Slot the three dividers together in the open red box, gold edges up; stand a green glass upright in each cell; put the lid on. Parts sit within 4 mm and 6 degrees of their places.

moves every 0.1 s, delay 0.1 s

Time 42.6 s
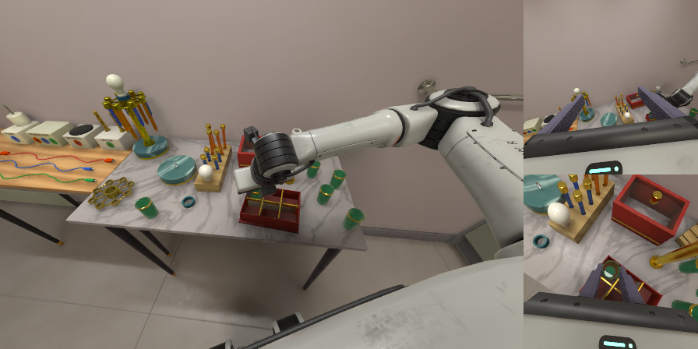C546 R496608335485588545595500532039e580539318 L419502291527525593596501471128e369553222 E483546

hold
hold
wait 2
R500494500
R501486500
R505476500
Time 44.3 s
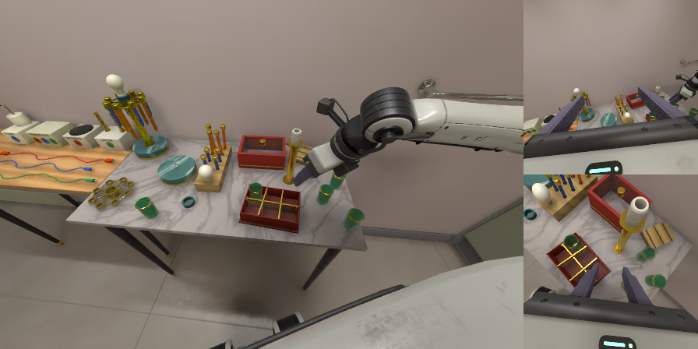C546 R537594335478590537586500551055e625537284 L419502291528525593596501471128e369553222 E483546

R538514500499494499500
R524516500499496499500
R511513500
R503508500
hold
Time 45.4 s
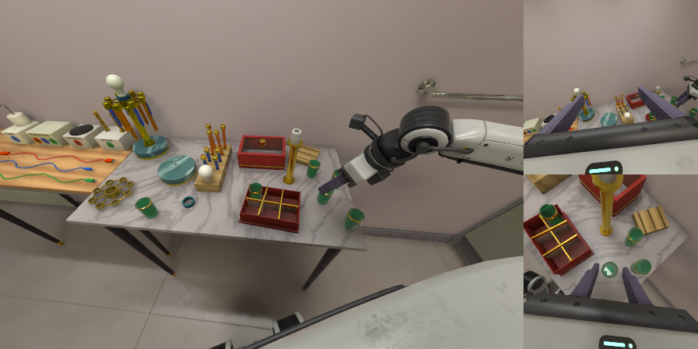C546 R551604335477591534582500557055e631539273 L419502291527525593596501471128e369553222 E483546

R499515499
R500511500
R500506500500499500500
hold
hold
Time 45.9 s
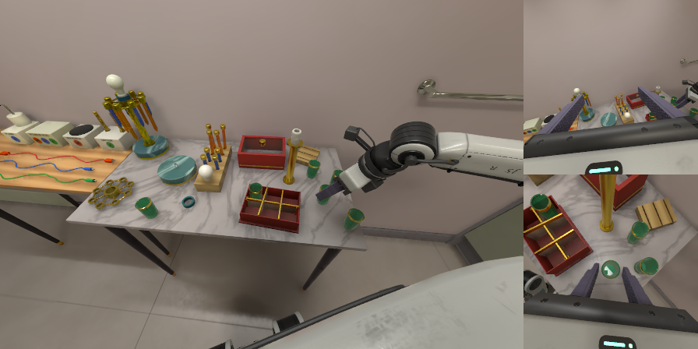C546 R551610335477592533582500558055e630540274 L419502291527525593596501471128e369553222 E483546

R500499500500500500478
hold
R500500500
hold
hold
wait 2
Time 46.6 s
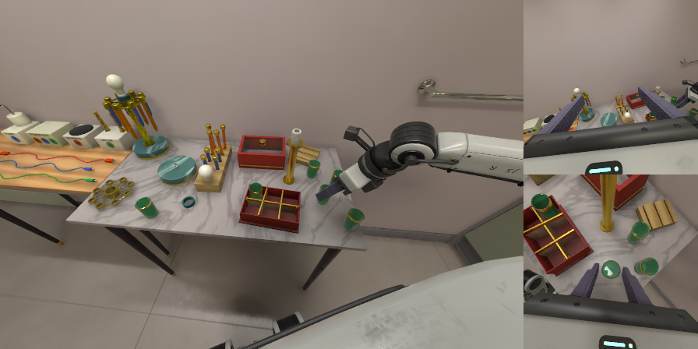C546 R551610335477592533582500558049e630540274 L419502291527525593596501471128e369553222 E483546

hold
R500499500
R500492500500500500494
R498483500
R490473500
R480466499500499500500
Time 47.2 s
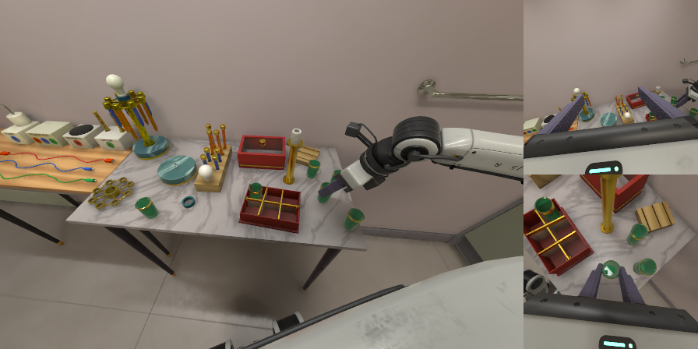C546 R550606334477592533582500558038e630539274 L419502291527525593596501471128e369553222 E483546

R467471498500497500500e484491529 Le500499500
R456480498500496500500
R449489498500496500500
R447496497500497501500
R448501497500497501500
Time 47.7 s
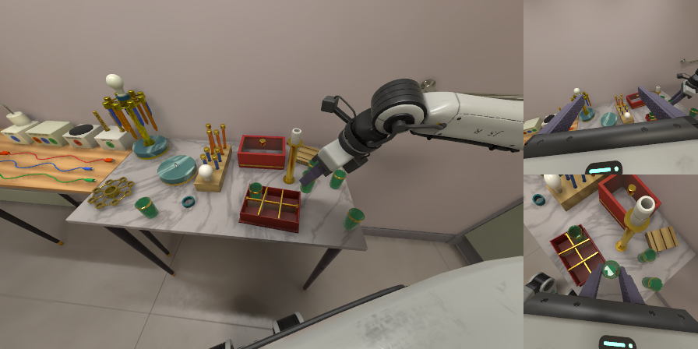C546 R528593333475592531578500562038e616534296 L419502291527525593596501471128e369553222 E483546

R453503497500496501500e463494532
R466505497
R480506499501498501500
R491504499
R498501500500500500500
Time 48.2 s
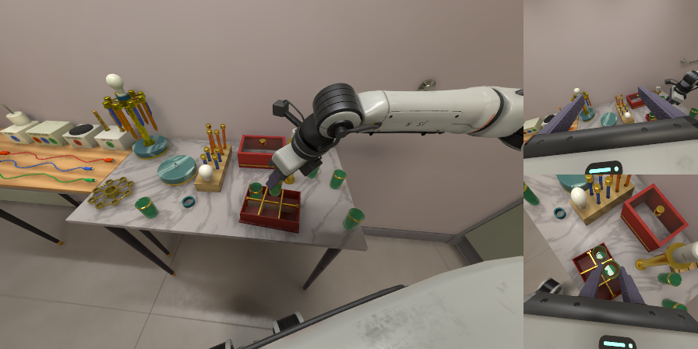C546 R510595332473592530575500566038e603533307 L419502291527525593596501471128e369553222 E483546

hold
hold
R501507500
R502515500
R502523499
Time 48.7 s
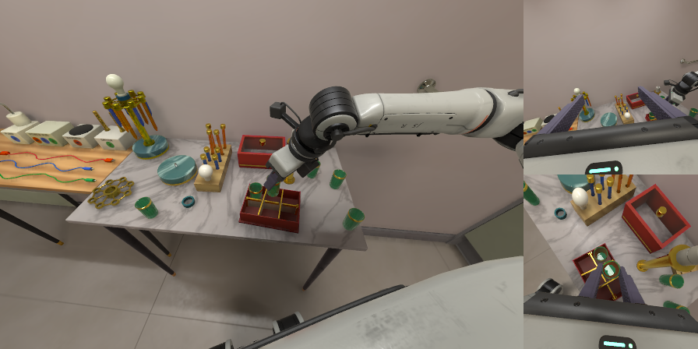C546 R509598332473592530575500566038e603534307 L419502291527525593596501471128e369553222 E483546

R501526499501500500500
R500521500
R500514500500500500517
R500507500
hold
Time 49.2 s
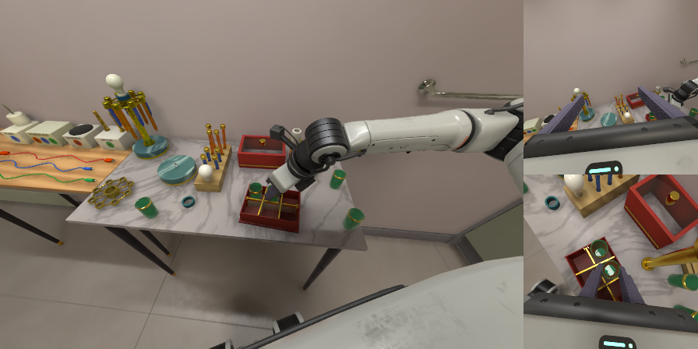C546 R510608332473591531575500566040e602539307 L419502291527525593596501471128e369553222 E483546

hold
hold
hold
R500493500
R501486500
R506478500
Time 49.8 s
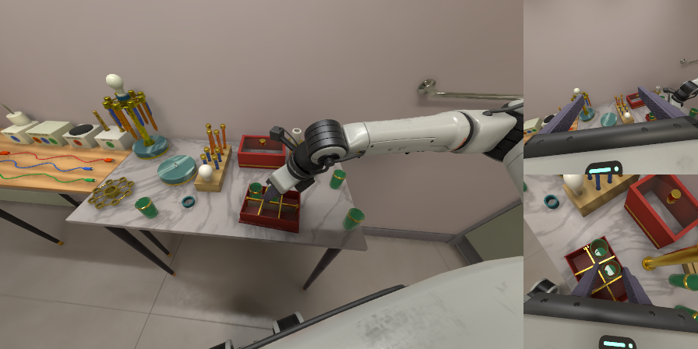C546 R510606332474591531575500566055e603538307 L419502291527525593596501471128e369553222 E483546

R513475499500502501500e513487490
R528481499501504501500
R541490500501505501500
R549496505501506501500
R550499511501507501500
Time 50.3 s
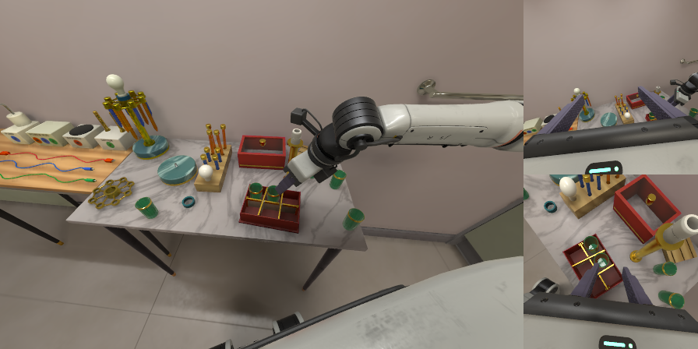C546 R524597332474590534579500561055e618536294 L419502291527525593596501471128e369553222 E483546

R545500521501507500500
R538500532502508500500
R528500542502508501500
R519500548502507501500
R511503548501506500500
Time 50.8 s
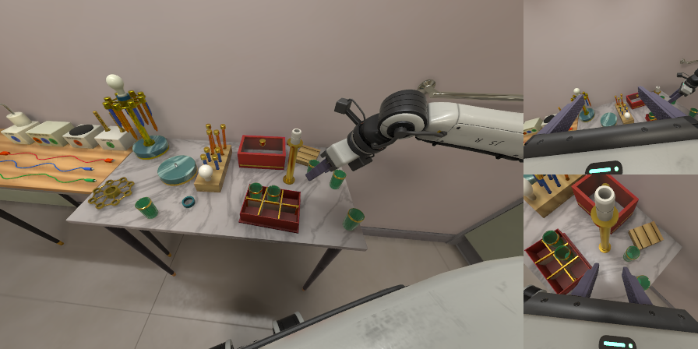C546 R545597349477589540587500549055e625538285 L419502291527525593596501471128e369553222 E483546

R507506543501506500500e488498516
R503509529e491498512
R501509514502502500500
R500506505
hold
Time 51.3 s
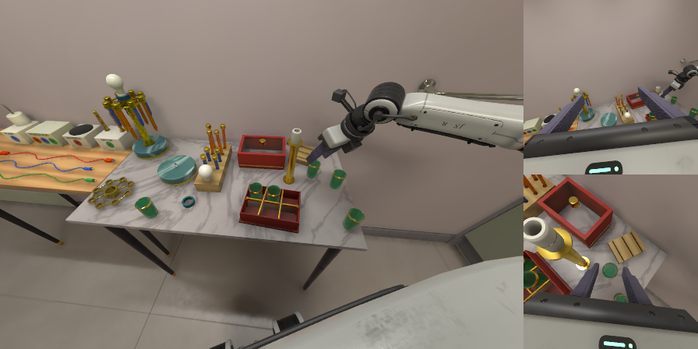C546 R548601364480588542590500543055e621537290 L419502291527525593596501471128e369553222 E483546

hold
hold
R500505499
R499510499
R499514500
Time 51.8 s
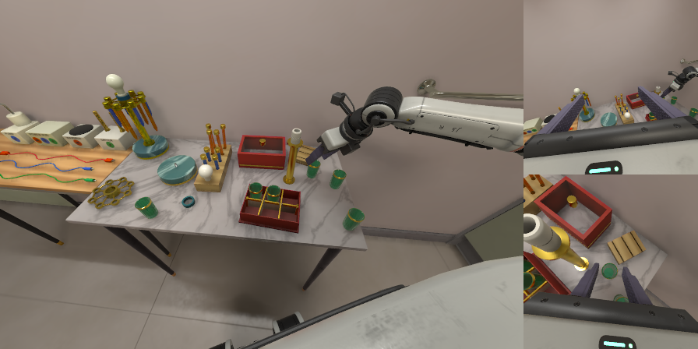C546 R547603364480588543590500543055e621538290 L419502291527525593596501471128e369553222 E483546

R499516500
R500515499499500500500
R500511499
R499506500
hold
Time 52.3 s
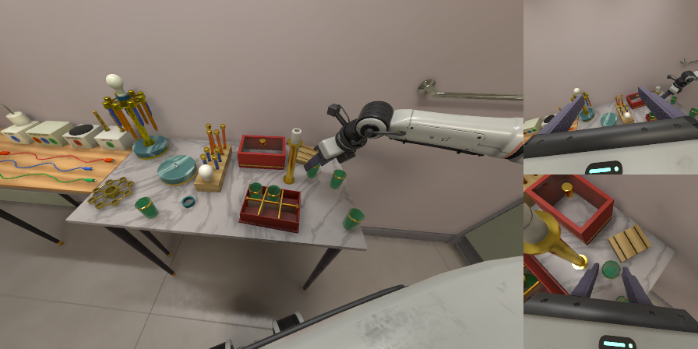C546 R547610364480588542590500543055e620539291 L419502291527525593596501471128e369553222 E483546

hold
R500499500500500500478
hold
hold
hold
hold
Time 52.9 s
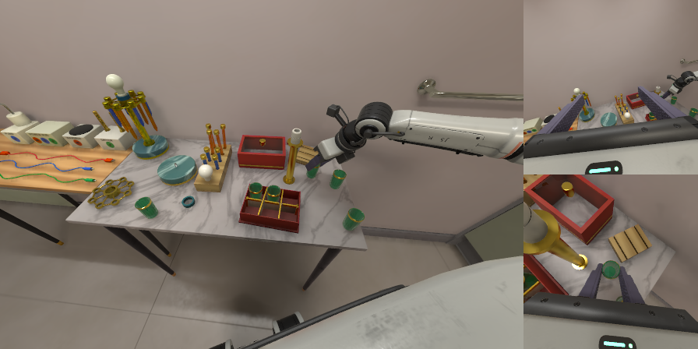C546 R547609364480588542590500543038e620539291 L419502291527525593596501471128e369553222 E483546

hold
R500499500500500500494
R500493500
R500484500
R499472496
R497462491
R494460482
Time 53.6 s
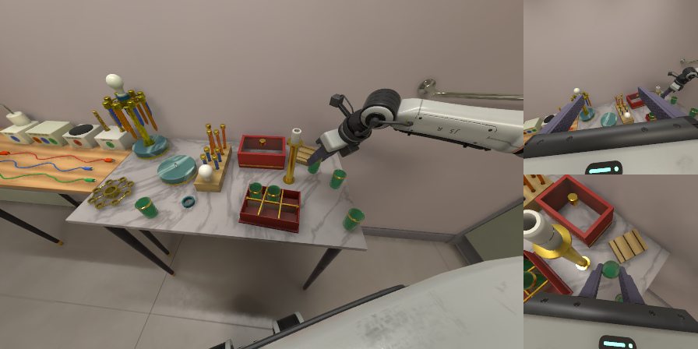C546 R546598362480588542590500543038e621537290 L419502291527525593596501471128e369553222 E483546

R491465473
R487476462
R484486455500499500500
R480494452e501494498
R475499453
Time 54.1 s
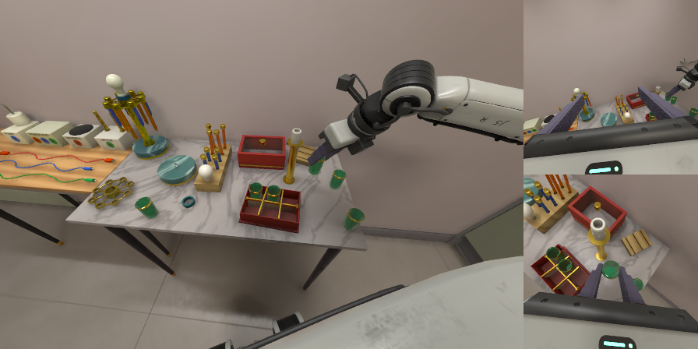C546 R539586342480588543590500543038e623534287 L419502291527525593596501471128e369553222 E483546

R466501458
R459501464
R453501473
R450500482e449485541
R448502489
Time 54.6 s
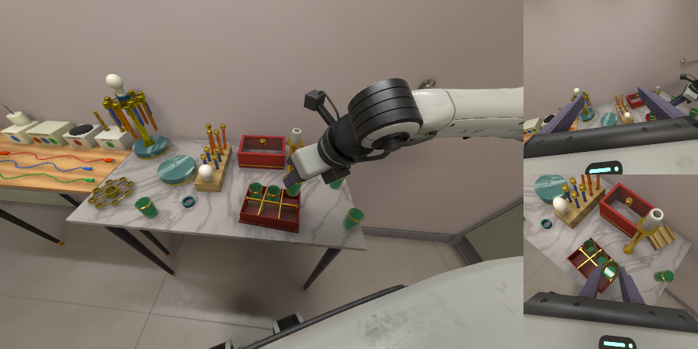C546 R519586325480588542590499544038e610530301 L419502291527525593596501471128e369553222 E483546

R448504494
R453511495
R461517496500499501500
R476519497
R489516499
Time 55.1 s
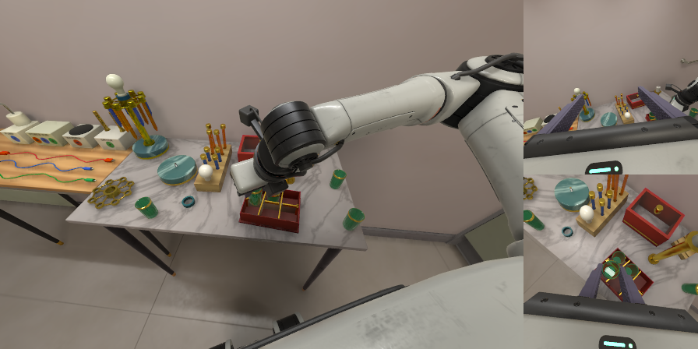C546 R495592322480589542590500544038e581528316 L419502291527525593596501472128e369553222 E483546

R497509500
hold
hold
hold
R501507500e500500500
R501515501
